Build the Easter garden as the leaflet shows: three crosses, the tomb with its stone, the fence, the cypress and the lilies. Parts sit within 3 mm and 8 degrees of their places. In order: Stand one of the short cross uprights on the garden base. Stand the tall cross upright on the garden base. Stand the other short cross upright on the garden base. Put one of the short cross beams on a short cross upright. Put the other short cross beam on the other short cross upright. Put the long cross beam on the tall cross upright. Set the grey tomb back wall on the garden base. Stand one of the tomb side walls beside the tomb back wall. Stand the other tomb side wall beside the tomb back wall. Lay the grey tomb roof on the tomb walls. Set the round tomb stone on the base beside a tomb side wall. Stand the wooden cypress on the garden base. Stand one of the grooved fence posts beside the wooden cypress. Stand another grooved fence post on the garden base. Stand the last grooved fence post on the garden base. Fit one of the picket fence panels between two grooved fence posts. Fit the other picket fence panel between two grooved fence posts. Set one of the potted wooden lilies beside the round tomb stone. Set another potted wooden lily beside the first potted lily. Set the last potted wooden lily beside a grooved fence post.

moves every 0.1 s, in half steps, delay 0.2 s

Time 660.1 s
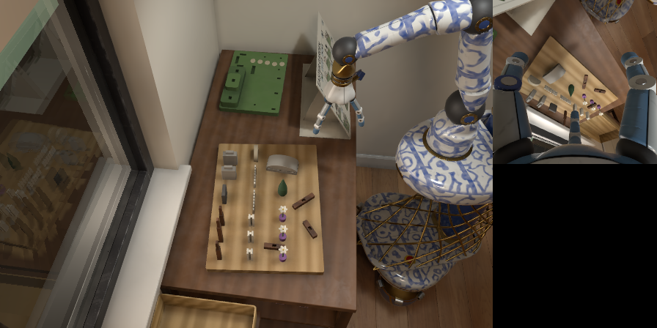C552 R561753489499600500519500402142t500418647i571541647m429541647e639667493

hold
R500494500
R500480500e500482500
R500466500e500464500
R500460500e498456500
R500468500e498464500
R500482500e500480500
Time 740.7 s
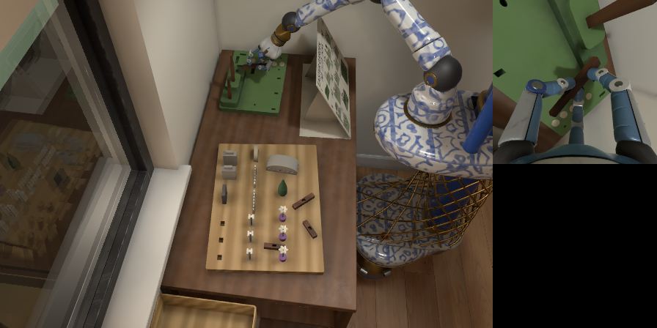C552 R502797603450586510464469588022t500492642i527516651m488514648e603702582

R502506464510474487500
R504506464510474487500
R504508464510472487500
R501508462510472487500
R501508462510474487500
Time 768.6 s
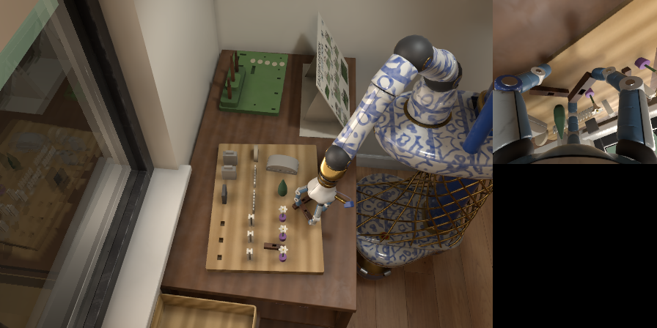C552 R542803437476597489412474459073t500451647i532519646m457519647e601684480

R459456587502512499500
R459468592501512497500
R456480595501512497500
R455486598500512500500
R456488597500512500500
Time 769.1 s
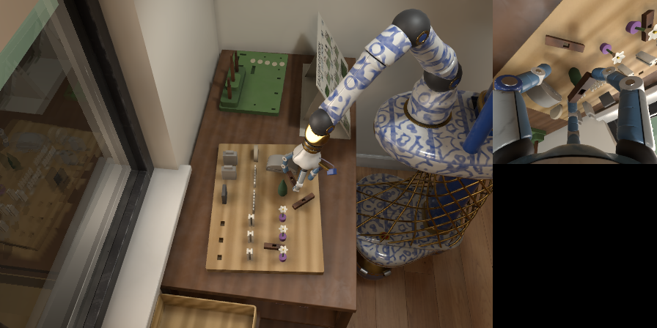C552 R531790460477597492409475468073t500451647i532519646m457519647e600677495

R456488597502514499500
R455488598502514499500
R455488598501512502500
R456488597501512502500
R456488597500512500500
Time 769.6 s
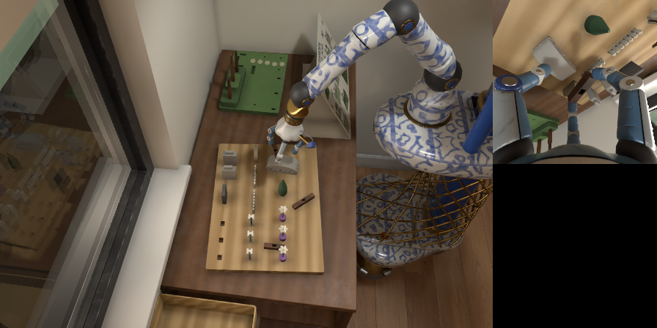C552 R519787486477597495405476479073t500451647i532519646m457519647e596676507

R455488598500512500500
R455488598503512501500
R456488597503514501500
R456488597501514502500
R456488597501512502500
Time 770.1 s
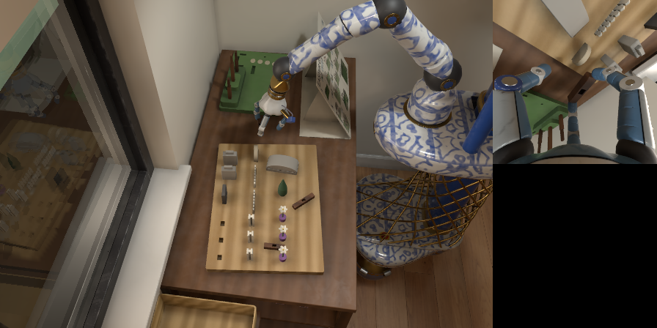C552 R507784512476597498404476489073t500451647i532519646m457519647e591679518

R456488597501512502500
R456486597501512502500
R455486598501512502500
R455486598501512502500
R456488597501512502500
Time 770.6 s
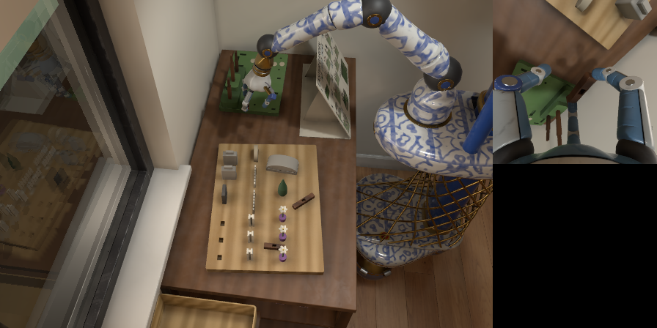C552 R495781538476597501403476500073t500451647i532519646m457519647e584686528

R458488594501514502500
R459490592501512502500
R464492578501510502500
R472498562502508504500
R483506536
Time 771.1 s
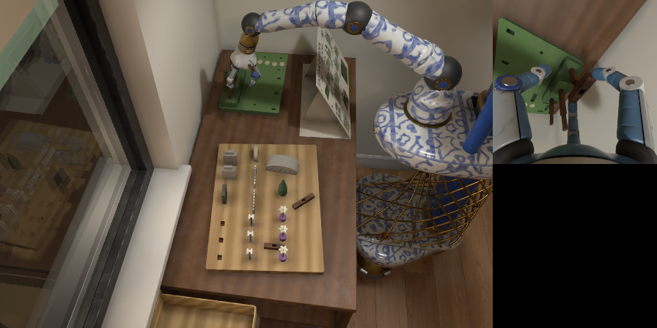C552 R483777563476597504404475511073t500451647i532519646m457519647e576701539

R491514515501502502500
R495512504
hold
hold
hold
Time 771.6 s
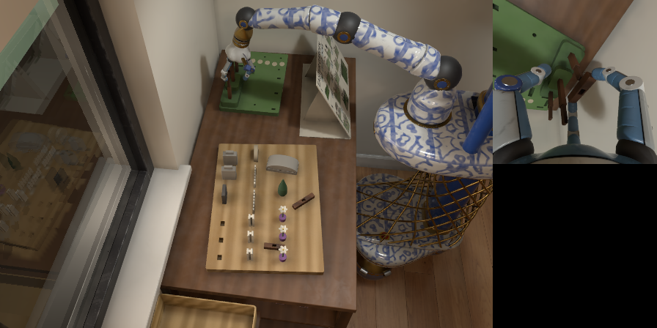C552 R479779572475597505404474515073t500451647i532519646m457519647e572712544

hold
R500502500
R501504497
R499508494498498501500
R497508493
R498508494499498503500
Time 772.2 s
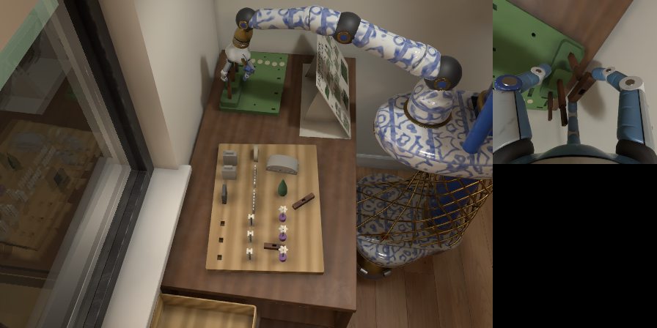C552 R479780572475597505405474515073t500451647i532519646m457519647e572712544

R498508496
R501506497
R500506500
R500504500
R500504500
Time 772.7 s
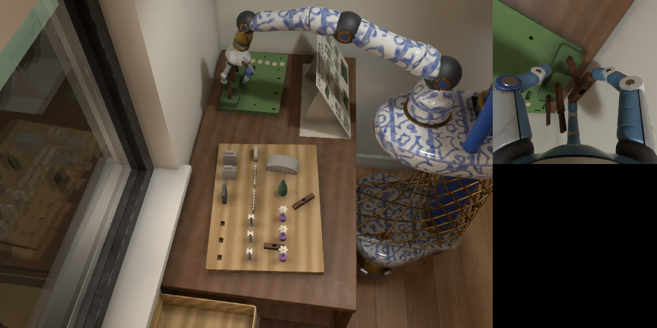C552 R478782570473596504405473514073t500451647i532519646m457519647e572711544

R500504500
R500504500
R500506500
R500508500
R500510500
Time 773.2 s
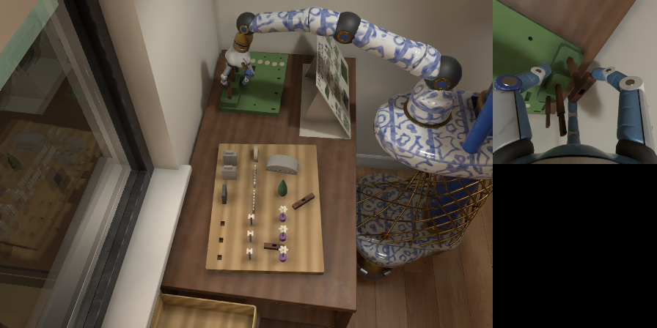C552 R478783570473596504405473514073t500451647i532519646m457519647e572712544

R500512500
R500512500
R500510500
R500510500
R500510500
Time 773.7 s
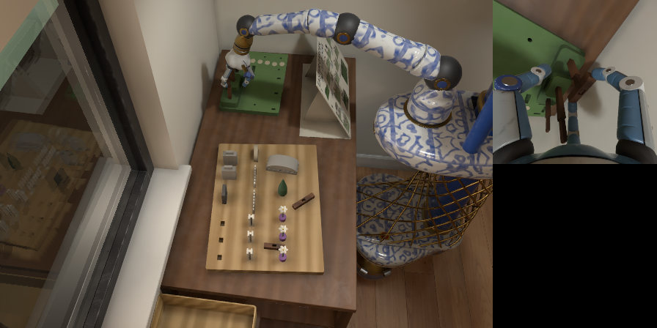C552 R478786570473596504405473514073t500451647i532519646m457519647e572713544

R500510500
R502510499
R502510499
R500510500
R500510500
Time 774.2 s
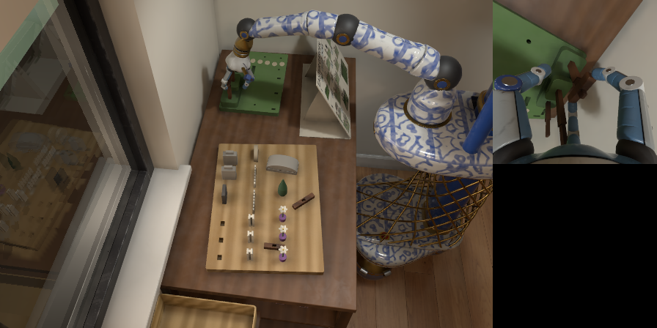C552 R478789570473596504405473514073t500451647i532519646m457519647e571714544

R500510500
R500510500
R500512500
hold
R500504500
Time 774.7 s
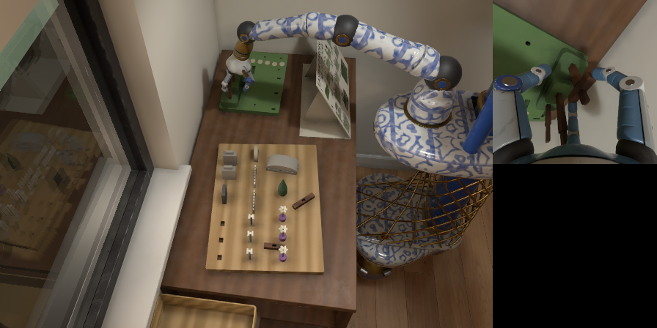C552 R478792570473596504405473514073t500451647i532519646m457519647e571715544

hold
hold
R500500500
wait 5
Ri502500501m507499500
Ri501500500m501500500
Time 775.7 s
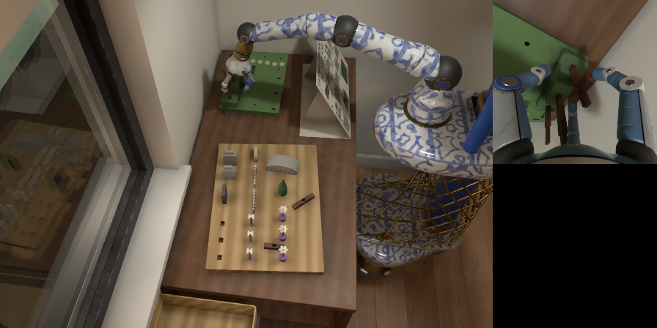C552 R478793570473596504405473514073t500451647i532520646m457520647e571715544

Rt500499500m499500500
Rt500498500i499501499m498501500
Rt500497500i500501500m498501500
Rt500497500i501502500m498502500
Rt500499500
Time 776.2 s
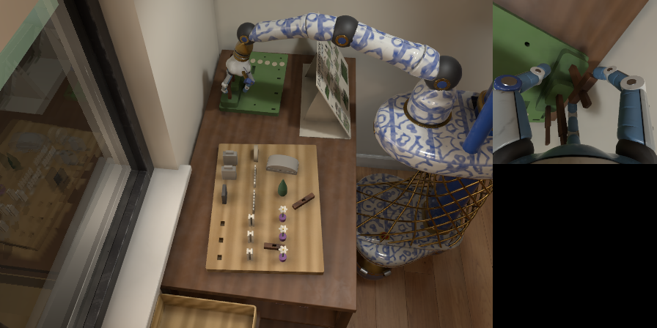C552 R478793570473596504405473514077t500450647i534520646m455520647e571715544

Rt500502500m499501500
Ri506503500m501501500
Ri508503500m502502500
Rm502503500
Rm502502500
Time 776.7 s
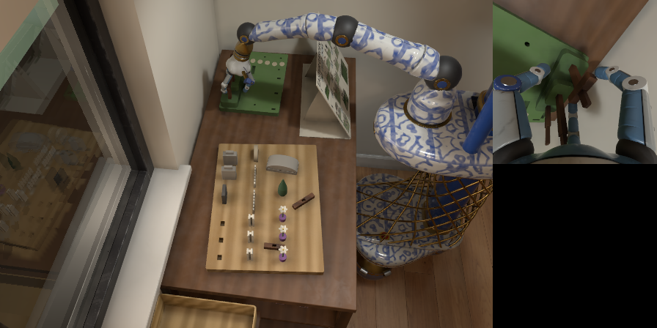C552 R478793570473596504405473514080t500450647i537523646m454522647e571715544

hold
hold
R505488502i501500500m500501500
R508474503
R508456503
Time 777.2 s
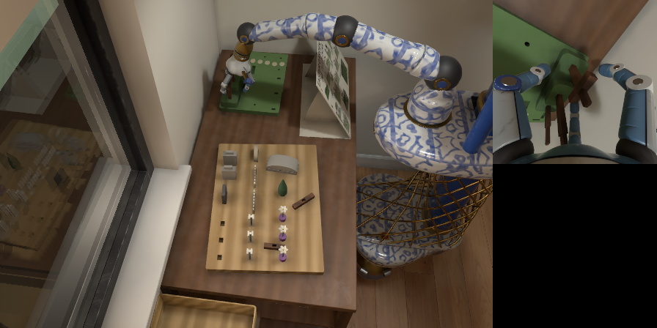C552 R478793570473596504405473514083t500450647i542525646m456525647e571715544

R504446498
R506452482499498498500
R508464462497496499500
R512476432495492498500
R519484407492490497500
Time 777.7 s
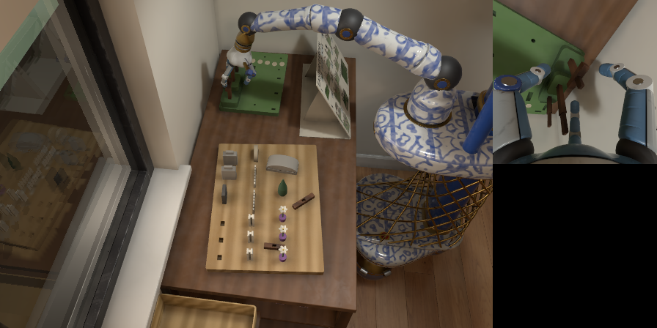C552 R480782568473596503405473513084t500450647i543525646m456525647e573709543

R521496396490488496500
R521504391488488497500
R521508391488488497500
R523510390490488496500
R523510390490488496500
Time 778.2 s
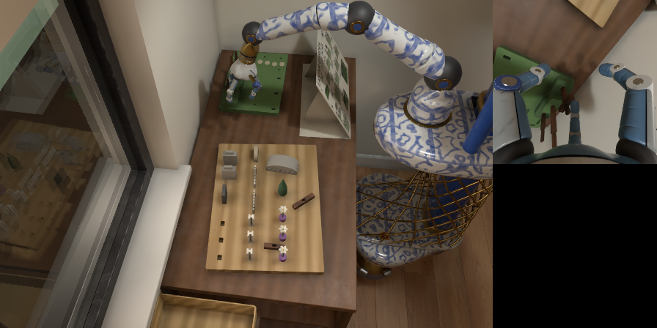C552 R485780543475597493403476506084t500450647i543525646m456525647e577697535

R521508391488488497500
R521508391488488497500
R521510391488488498500
R521510391488488498500
R523508390488488498500
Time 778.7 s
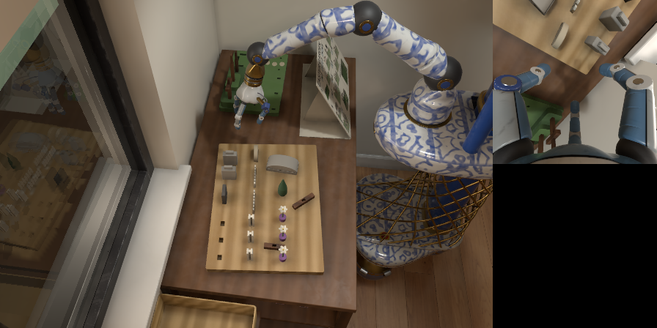C552 R491782513479596482402479498084t500450647i543525646m456525647e580692527

R522508393488488498500
R522508393488488498500
R521510391487490501500
R521510391487490501500
R521508391489488500500
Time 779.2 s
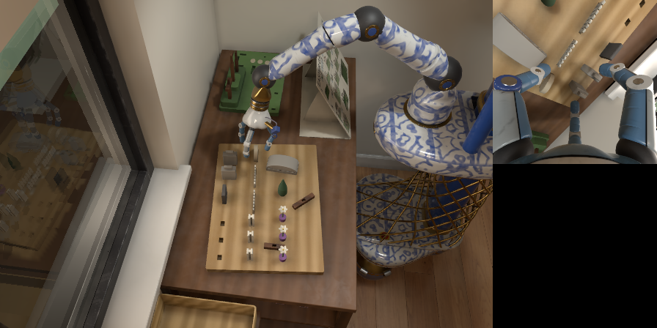C552 R497785484483594470403479489084t500450647i543525646m456525647e580691519

R521508391489488500500
R519508392487488501500
R519508392487490501500
R521510391487490501500
R521510391487488501500
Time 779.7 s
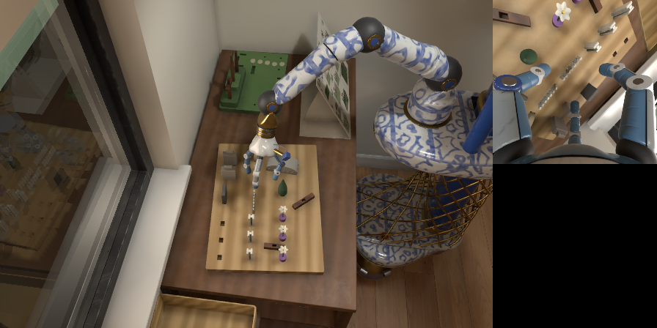C552 R503787455486590459404477482084t500450647i543525646m456525647e579694511

R521508391486488504500
R519508392486490504500
R522510393486490504500
R520514398488490503500
R516520415490492502500
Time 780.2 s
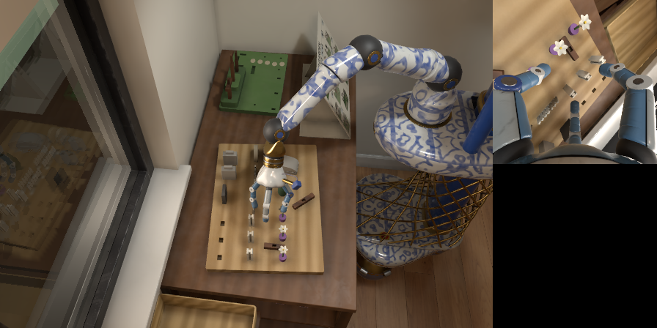C552 R509790425490585448407474475084t500450647i543525646m456525647e577701501

R514526435492494501500
R508528464494498502500
R502526484496500502500
R500516496
hold
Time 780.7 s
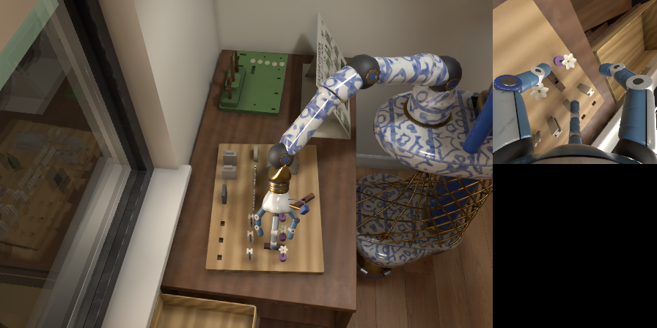C552 R512796408491581442409470472084t500450647i543525646m456525647e575710492

hold
hold
hold
R498516501
R500534500500498500500
R500550500
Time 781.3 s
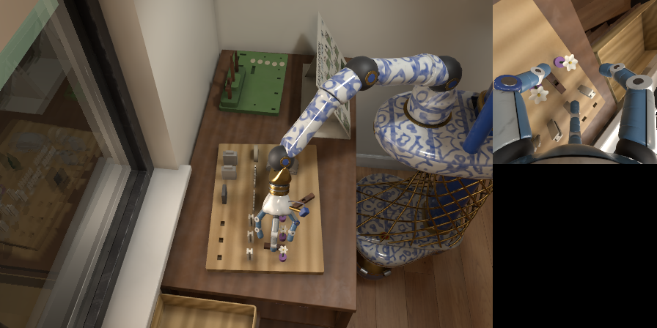C552 R512797408491581442409470472084t500450647i543525646m456525647e575712492

R500556500
R500546500
R500532500
hold
R501506502t500499500
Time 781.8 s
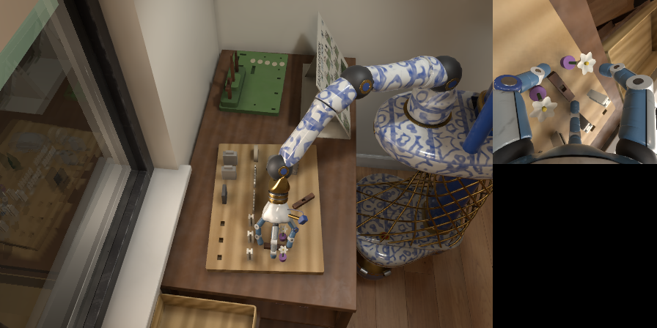C552 R512809407492581442409470471084t500450647i543525646m456525647e572720491

Rm499499500
hold
Rt500507500i494497500m506495500
Rt500512500m509492499
Rt500517499
Rt500515499
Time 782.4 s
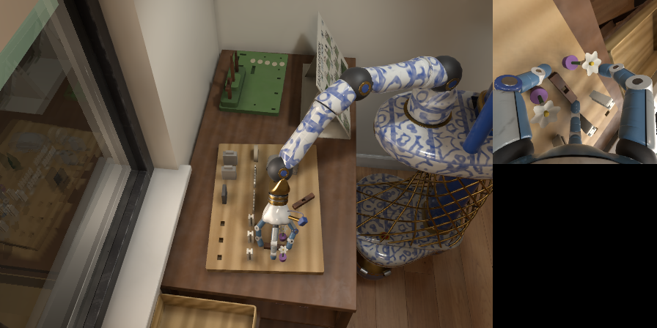C552 R512810408492581442409470471077t500454647i541523646m460524647e572721491

Rt500512498
Rt500507498
Rt500502498
Rt500497498
R500500500500498500500t500494499
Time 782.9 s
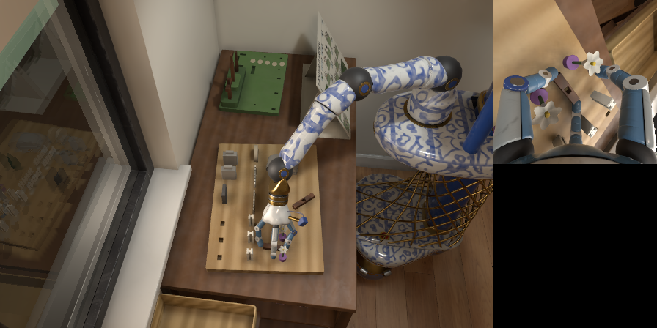C552 R512811408492581442409470471070t500462647i537522646m461526646e572721491

Rt500493499
hold
Rt500503502
Rt500507503
R500498500t500507503
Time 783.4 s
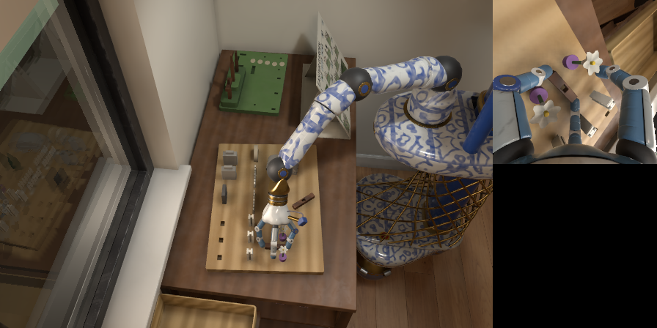C552 R512811408492581442409470471072t500453645i537522646m464521646e572721491

R499484498m503496499
R499460498499504503500t500504500m504495499
R501430502t500503500
R498414512502504499500m505495499
R497424528503506497500
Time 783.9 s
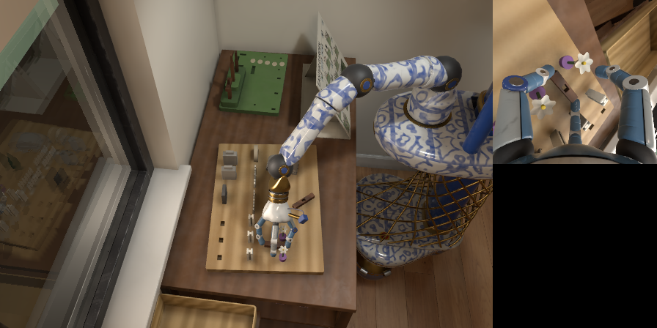C552 R512805408491581442409470472071t500456649i537522646m463522646e573718491

R494442546505508496500
R489460572505514496500
R485474593507520495500
R486480604508522494500
R484482605508522494500
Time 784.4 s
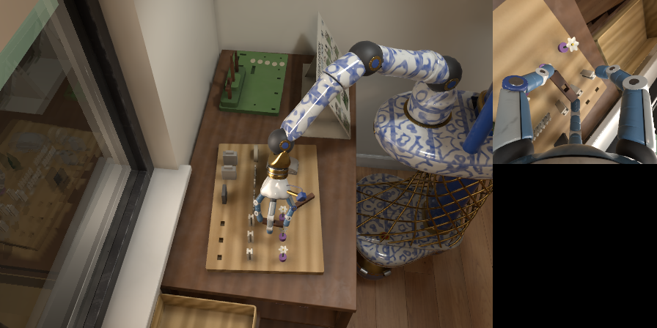C552 R510789420488583445406473480071t500455649i537522646m464522646e577703497

R484484605508524494500
R485484607508524494500
R485484607507524495500
R485484607507524497500
R482482606507524497500
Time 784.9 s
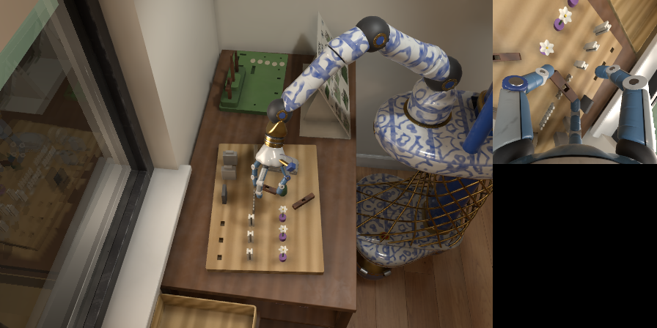C552 R506785448481587454403478499071t500455649i537522646m464522646e581691508

R484482605507524497500
R485484607506524498500
R484484605506524498500
R484484605506524498500
R484484605504524500500
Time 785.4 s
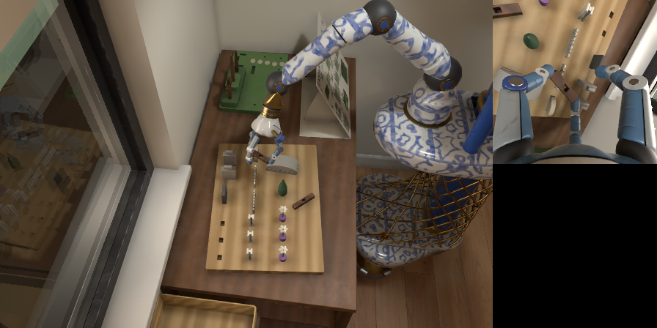C552 R501780477473589464404479519071t500455649i537522646m464522646e586684517

R485484607504524500500
R485484607504524500500
R484484605503526501500
R484484605503526501500
R485482607503524503500
